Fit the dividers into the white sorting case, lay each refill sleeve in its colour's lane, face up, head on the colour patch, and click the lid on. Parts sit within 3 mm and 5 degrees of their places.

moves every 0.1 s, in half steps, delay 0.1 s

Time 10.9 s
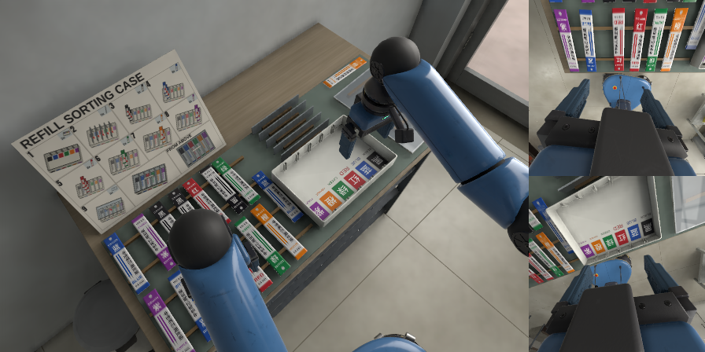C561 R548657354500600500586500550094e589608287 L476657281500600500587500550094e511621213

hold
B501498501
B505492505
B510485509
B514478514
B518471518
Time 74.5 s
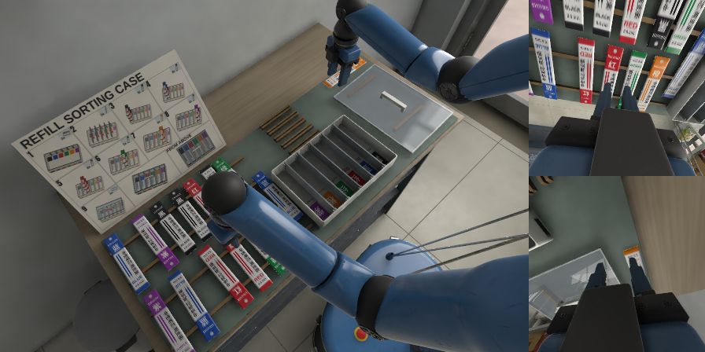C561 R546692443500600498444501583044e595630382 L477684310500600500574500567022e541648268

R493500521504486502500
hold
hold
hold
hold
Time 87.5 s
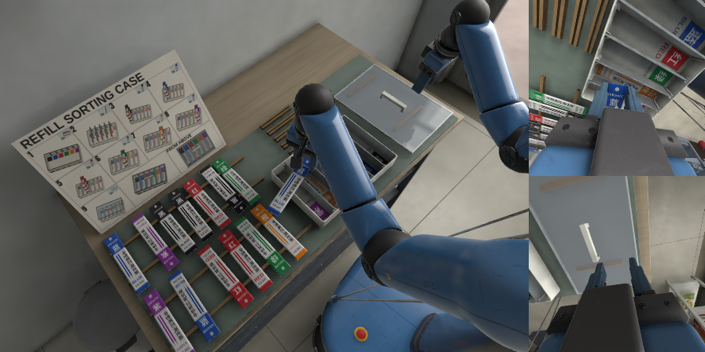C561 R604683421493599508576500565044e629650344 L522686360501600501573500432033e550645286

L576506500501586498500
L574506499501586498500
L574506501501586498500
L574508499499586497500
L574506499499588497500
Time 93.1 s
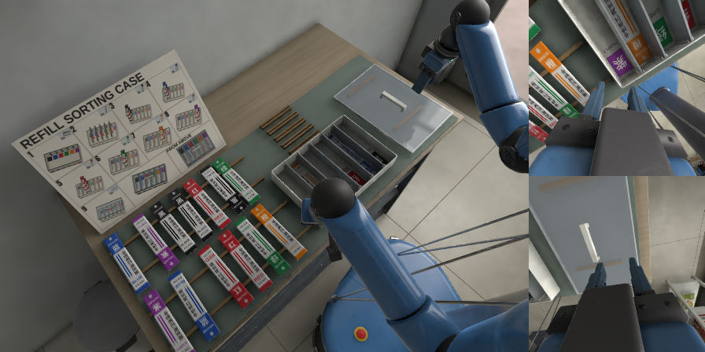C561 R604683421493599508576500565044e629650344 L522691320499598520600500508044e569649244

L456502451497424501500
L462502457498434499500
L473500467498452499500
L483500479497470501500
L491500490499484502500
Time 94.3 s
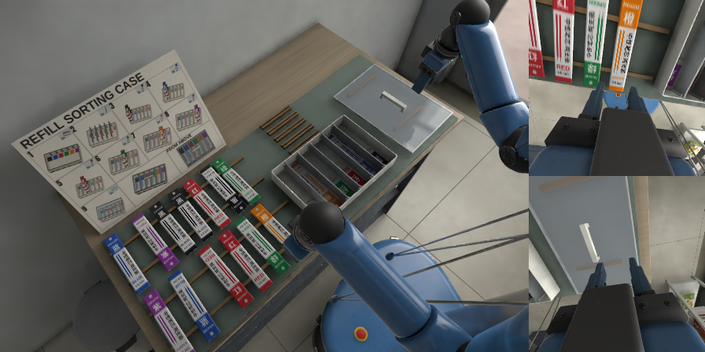C561 R604683421493599508576500565044e629650344 L511692307488598513575500567044e572649243

L502530501
L503540499
L501540498
L500530500
L500518500
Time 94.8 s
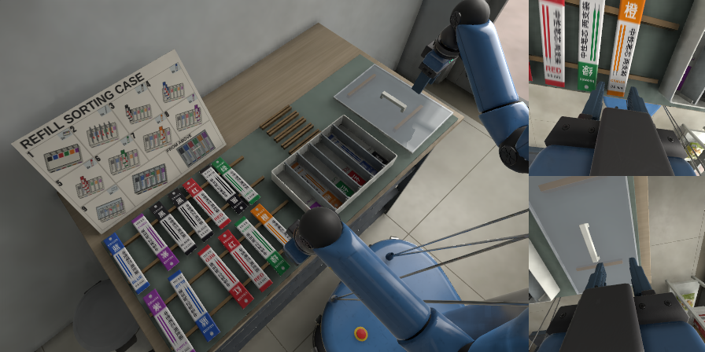C561 R604683421493599508576500565044e629650344 L511701307489598513575500567044e573649242

L500508500
L500502500
hold
L500500500500500500460
L500500500500500500460
L500498500500500500460
hold
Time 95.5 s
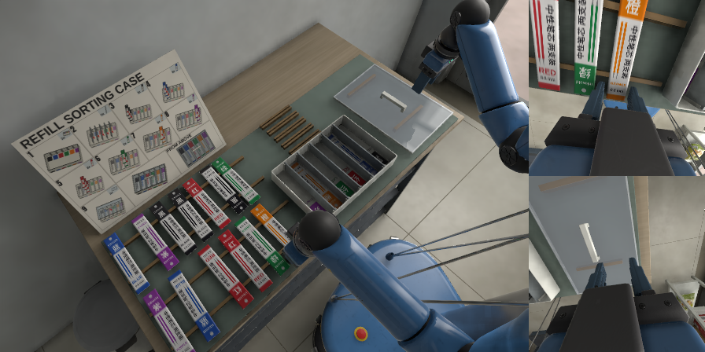C561 R604683421493599508576500565044e629650344 L511702307489598513575500567044e573648242

hold
L500500500500500500466
hold
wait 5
L500480500
L501458503500504500500
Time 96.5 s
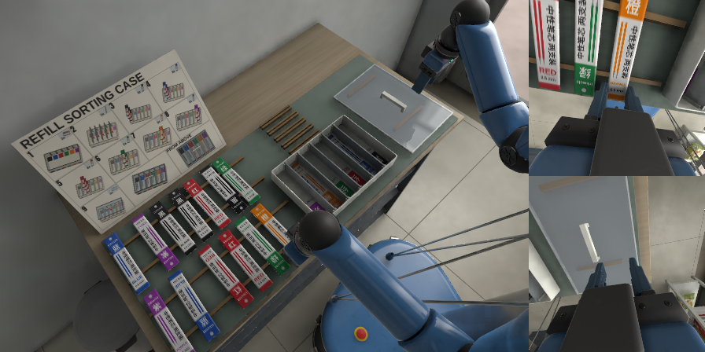C561 R604683421493599508576500565044e629650344 L511700307488598513575500567033e573649242

L502446512500518500500
L500444524500534500500
L500462539498556499500
L501486553498574499500
L503500558498582499500
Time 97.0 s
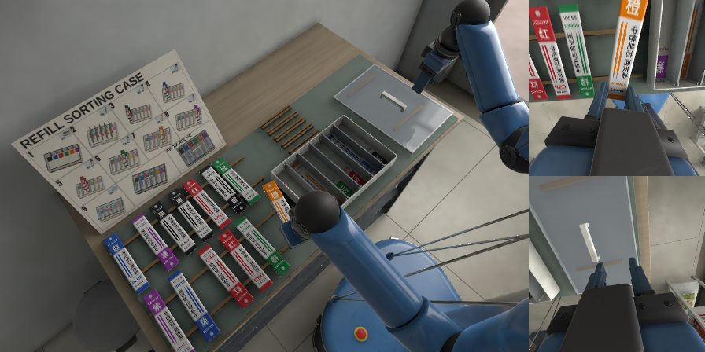C561 R604683421493599508576500565044e629650344 L511690316495599516595500530033e566650249

L503502558500584500500
L504500556500586500500
L504498556500586500500
L502498555500586500500
L500500555499586502500
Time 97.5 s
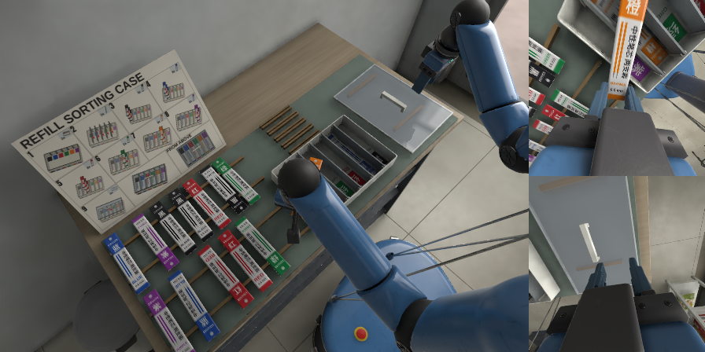C561 R604683421493599508576500565044e629650344 L512690332508599514587500450033e555650262

L500500555499584502500
L502500555500584500500
L500500555500584500500
L500500555499586502500
L500498555501586503500
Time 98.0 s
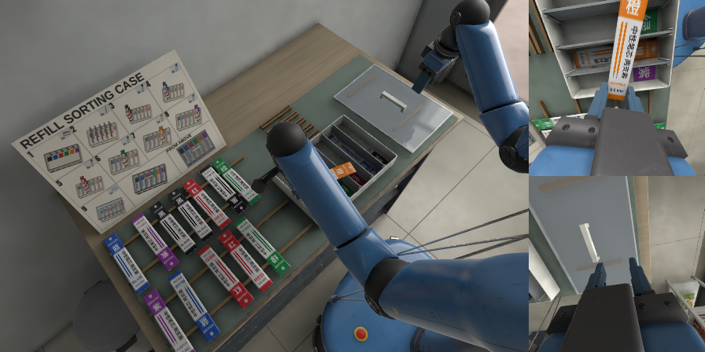C561 R604683421493599508576500565044e629650344 L512690347514599503523500403033e546646279

L499498554502584501500
L499500554502584501500
L499500554501584503500
L498500549501580503500
L498498545502572501500
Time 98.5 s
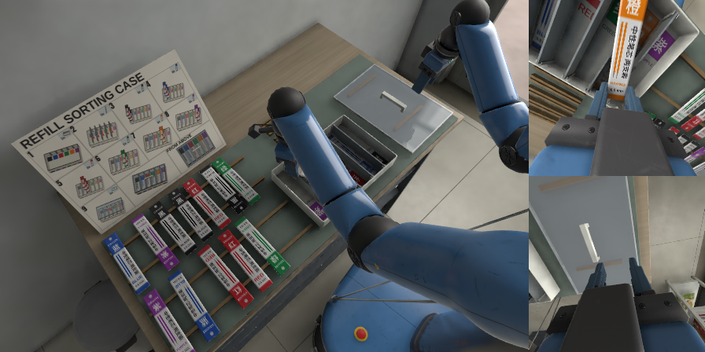C561 R604683421493599508576500565044e629650344 L512690362511599492446500416033e541639295

L498498534502552501500
L498498521500532500500
L499500508500516500500
hold
hold
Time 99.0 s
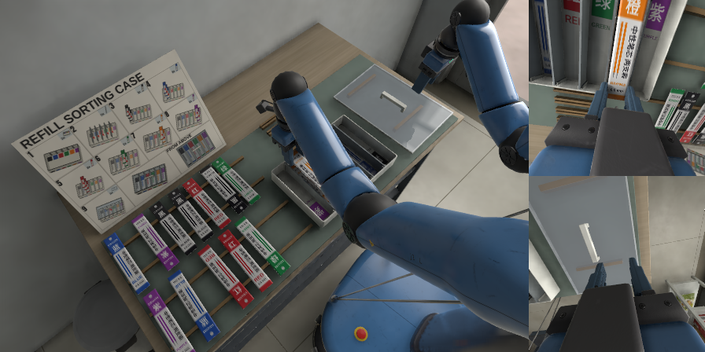C561 R604683421493599508576500565044e629650344 L512690367509599490424500435033e540636300

hold
hold
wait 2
L504502495508500506500
L508506492516500513500
L508508491519500517500
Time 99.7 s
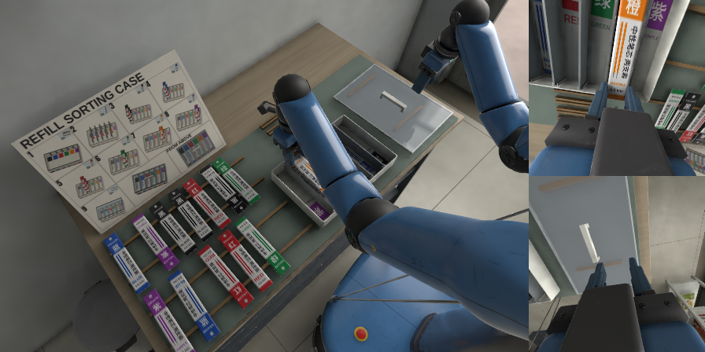C561 R604684421493600507576500565044e629650344 L513691366504600496424500435033e542639296

L506506492519500517500
L504508495512500512500
L503508499505500504500
L500506500
L500502500500500500514
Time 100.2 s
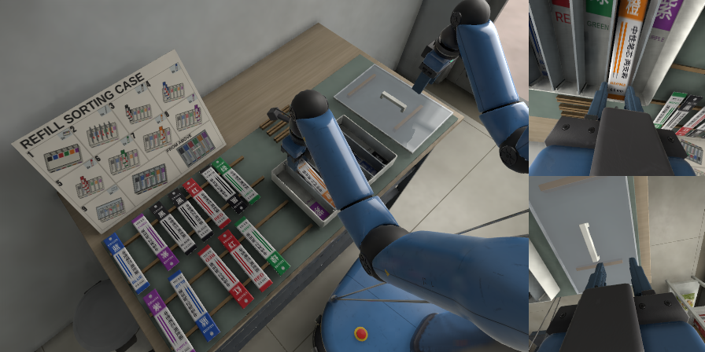C561 R604683421493599508576500565044e629650344 L514693365495600505424500435033e547643289

L500500500500500500511
hold
hold
hold
hold
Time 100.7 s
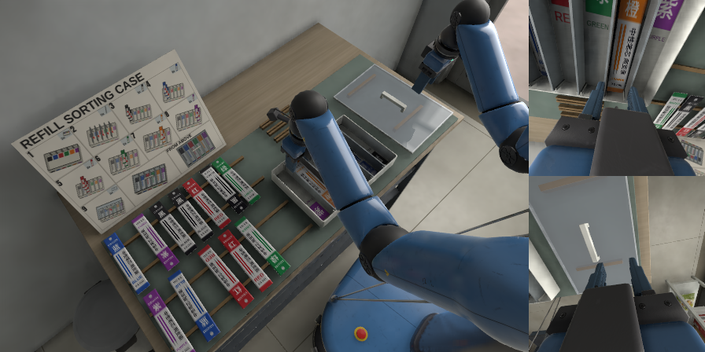C561 R604683421493599508576500565044e629650344 L514693365495600505424500435044e547643289

hold
hold
hold
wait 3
L499490497500496500500
L499480491500490500500
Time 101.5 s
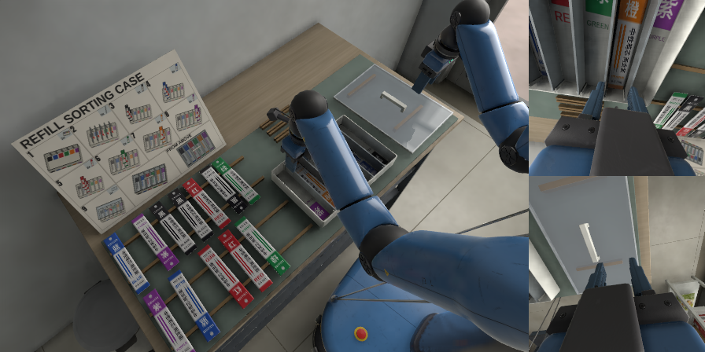C561 R604683421493599508576500565044e629650344 L513692365495600505425500434044e547643289

L497486477498472499500
L493496465497454497500
L491500450498438495500
L490500441498424495500
L490502437496418494500
